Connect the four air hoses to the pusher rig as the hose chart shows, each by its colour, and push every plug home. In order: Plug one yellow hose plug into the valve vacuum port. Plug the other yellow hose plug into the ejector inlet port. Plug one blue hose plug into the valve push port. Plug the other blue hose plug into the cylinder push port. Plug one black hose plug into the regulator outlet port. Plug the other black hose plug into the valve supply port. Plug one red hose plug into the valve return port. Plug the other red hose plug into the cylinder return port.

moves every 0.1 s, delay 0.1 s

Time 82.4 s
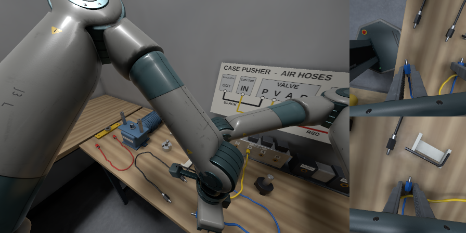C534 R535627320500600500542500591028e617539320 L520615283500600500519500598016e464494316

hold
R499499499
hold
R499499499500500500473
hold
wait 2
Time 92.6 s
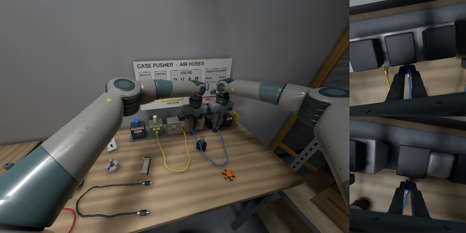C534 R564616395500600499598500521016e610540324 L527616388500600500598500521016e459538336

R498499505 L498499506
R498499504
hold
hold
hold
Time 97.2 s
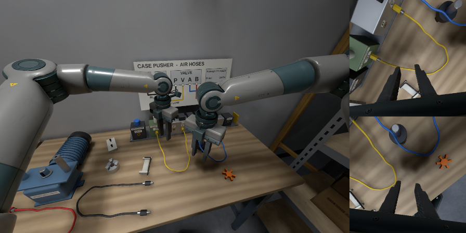C534 R523601325500600501576501435037e607514317 L487601356500600501575500434037e408523329

R451498441499523500500e441474510 L481500464499522500500
R450497442499523500500e435472507 L482500463499522500500
R449498443499523501500e431472503 L483500461500522500500
R448498444499523501500 L483500459500522501500
R448500446499523501500 L484501456500523501500
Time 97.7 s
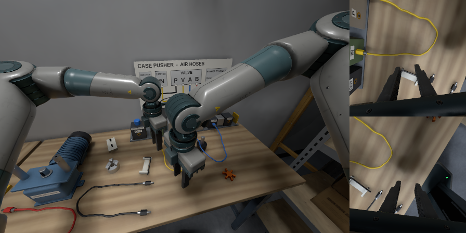C534 R503600302501600501551500414037e582502321 L479601342500600501551500414037e397524325

R447502447499523501500 L484504454499523501500e482503492
R446505448500523501500 L484507452499523500500e482503491
R446510451500523501500 L484512451499523500500e484507493
R450516455500522501500 L485516452499522500500e485509495
R460521465499517501500 L488522460499517500500
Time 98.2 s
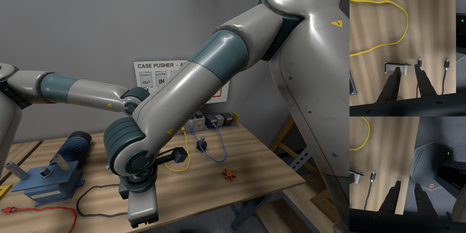C534 R482602281501600501520501402037e549492316 L473604323500600501519501402037e390525322

R473524476499512501500 L492524471499512500500
R486518488 L497518483
hold
L501503497
R500500498
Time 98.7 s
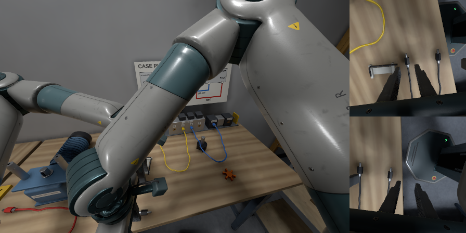C534 R473609274501600500507500400037e530493312 L470612314500600500506500400037e387530322

hold
hold
hold
hold
R502500499 L503499500
hold
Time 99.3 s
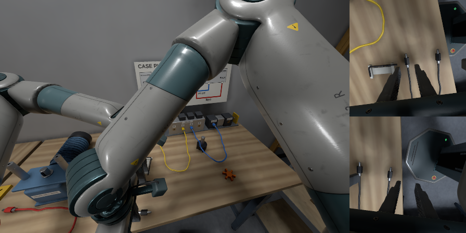C534 R472610274500600500507500400037e530493312 L470612314500600500506500400037e387530322

hold
hold
hold
R501499499 L501510499500501500491
L502521499
L502532499e504520507
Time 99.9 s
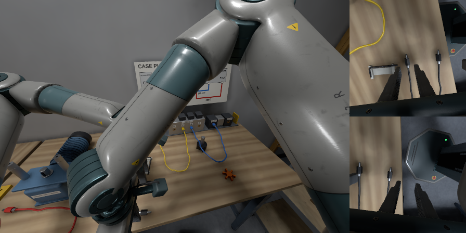C534 R473610274500600500507500400037e530493312 L470613314500600500506500400028e388530322

L501535499e504523507
L501530499
L501523499501500500500
L501513499
hold
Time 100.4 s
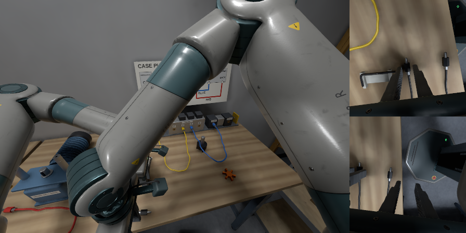C534 R473609274500600500507500400037e530493312 L471625314500600500505500400028e389539325

L501501499
hold
hold
L501499499500500500473
hold
hold
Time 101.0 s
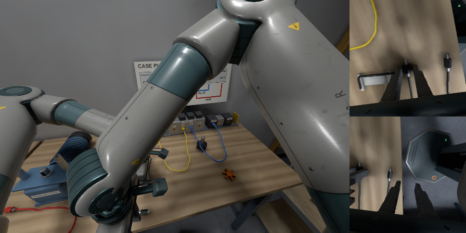C534 R473609274500600500507500400037e530493312 L471627314500600500505500400025e389540325

hold
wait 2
R501500502 L501486502500499501500
R501501507 L500473507500497501500
R500503520e511506509 L500466520500492500500
R500504532 L499469531500487500500
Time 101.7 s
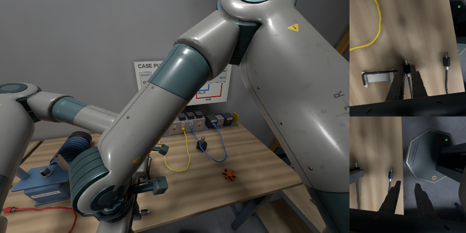C534 R473610275500600500507500400037e530493312 L471622315500600500507500400016e389538325

R499505538 L499478537500485500500
R499505536 L499487535500486500500e498494497
R500504524 L500494524
L500497512501495500500
R501500503
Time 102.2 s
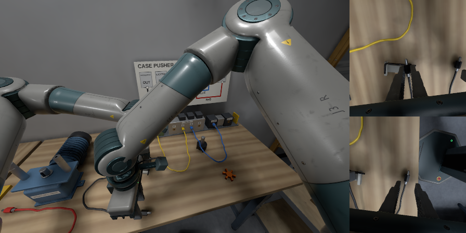C534 R472612288500600499507499400037e536498317 L470615328500600499524499403016e387533322

hold
hold
hold
R501509499500504501491 L501499499
R502520498500508501500
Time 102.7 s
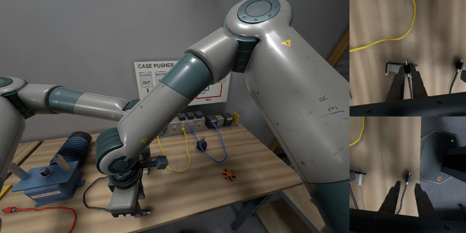C534 R472612289500600500507500400034e536498318 L470615329500600500525500403016e387533322

R502530498500509500500
R502534499501508500500
R501531499
R501524499
R502514499
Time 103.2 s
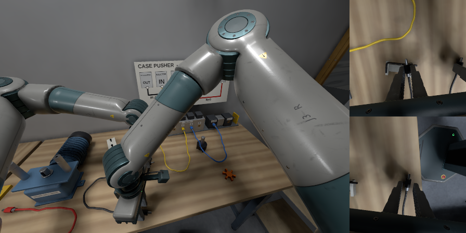C534 R472624289500600500497500400028e531503319 L470615329500600500525500403016e387533322

hold
hold
hold
hold
R500499499500500500473
hold
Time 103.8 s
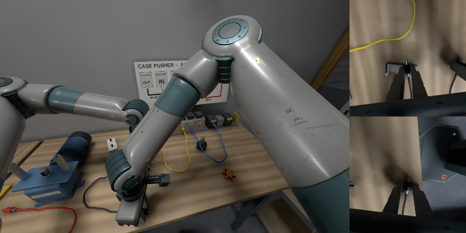C534 R472627289500600501496501400028e529505319 L470615329500600500525500403016e387533322

hold
hold
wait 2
R501485499e508491497 L501487499
R501468499e516482494 L501473499
R501447499e527473491 L501456499
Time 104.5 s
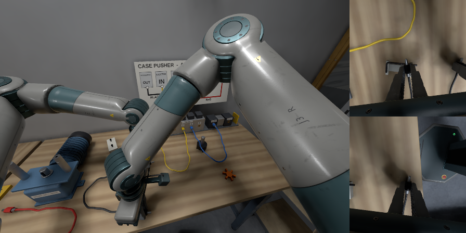C534 R472625288500600500496500400016e529504319 L470613329500600500525500403016e387532322

R502433499e534470489 L502445499
R503424501500498500500e539470489 L500438501500499501500
R505421504499495500500e542473489 L499435505500496501500
R509423510499490500500e544481493 L495438512500492501500
R513429518499485500500 L492444519500487500500
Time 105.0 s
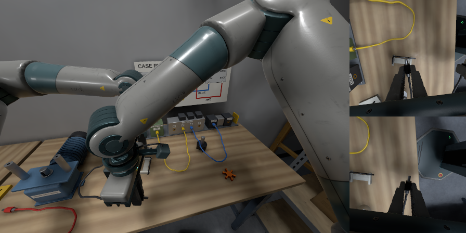C534 R473597290499600501499501400015e543491314 L469590330500600500528500404016e386520318

R519442528500477499500 L487457527500481500500
R524457538500471499500 L483470533500475500500e495489491
R528474546500466499500 L481485537500472501500e496495495
R529487551500464499500 L480495537500470501500e496499497
R529495554500464499500 L480500535500470501500e496502498
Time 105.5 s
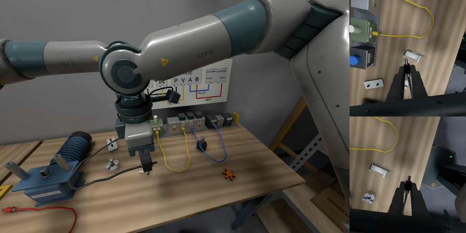C534 R481577304499600500535500406015e562492317 L463576343500600500555500417016e384513313

R528498556501465499500 L480500532501470500500e496502498
R527499557501465500500 L481499529501471500500e497501498
R525500558501465500500 L483498526501471500500
R523500560501466500500 L485499523501471501500
R522500562501466499500e514529512 L487499521501472501500
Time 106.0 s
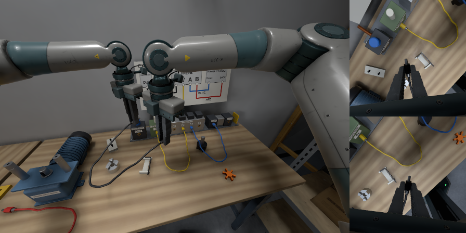C534 R491576327499600499577500436016e576506324 L455576355500600499585499447016e382513311

R519502562501467499500e509527511 L489501519501472501500
R517504563501467500500e504525510 L491503518500473500500
R515509563501468500500 L493508516500473500500
R513514563501468500500 L495514515500474500500
R510524561502470500500 L497523513501475500500
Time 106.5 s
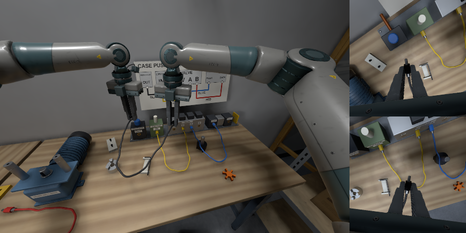C534 R499578354499600499597500478016e580517329 L450578364500600499599500485016e383513312

R507533558502471500500 L498532511501476500500e503510508
R505545552502475500500 L500545509501479500500e503516510
R503555544502479500500 L501555507501483500500e503523513
R502565532502485500500 L502564504500488500500e502529514
R501568521502490500500 L501567502500492500500e502531514
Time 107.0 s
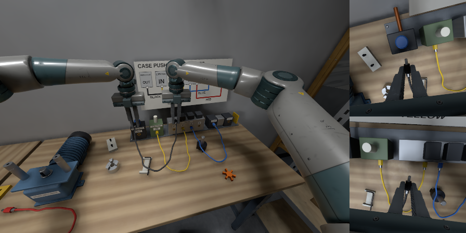C534 R501594376500600499599501515016e576531334 L450595368500600500599500516016e383518315

R500561511501494500500 L501560501500495500500
R500549504 L501547499
R500529500 L501528498
R500514499 L501513498
hold
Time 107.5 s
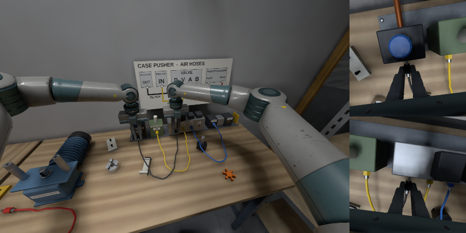C534 R501616380500600500598500522016e575545336 L450616369500600500598500522016e384529319

hold
hold
R500500501 L500499501
R499500503500499500500 L500499503
R499500504 L499499505500499500500
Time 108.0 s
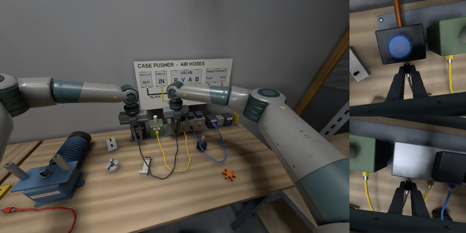C534 R501616380500600500598500522016e574546336 L450616369500600500598500522016e384529319

R499500505 L499499506
R499499506 L499499506
R499499506 L500499506
L500499504
hold
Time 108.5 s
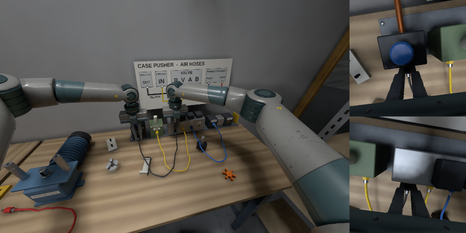C534 R500617383500600499597500522016e572546337 L449616371500600499597500523016e384530320

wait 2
R500499504 L500499504
R499499506 L499499507
R499499509501500500500 L499500510
R498499512502500500500 L498500511502500500500
R498499512503500500500 L498500512503500500500
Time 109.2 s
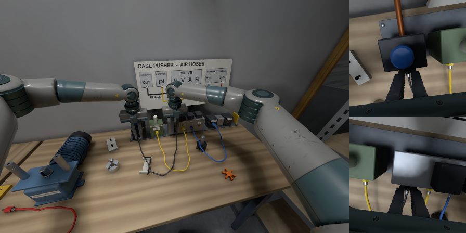C534 R500617385500600499597500523016e570547337 L449616373500600499597500522016e385531321

R498499513504500501500 L498500514504500500500
hold
hold
R500499504502500501500 L499500506502500500500
R500499501501500501500 L500499502
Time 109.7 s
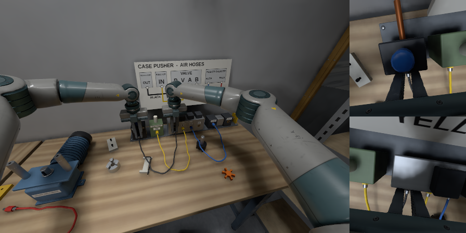C533 R499617387500600500597500523016e568547339 L448617376500600499597500522016e385531322

R501499498 L501499500501500500500
R501499497500500500500 L501499498
R501499496 L501499498500500500500
L501499498
hold
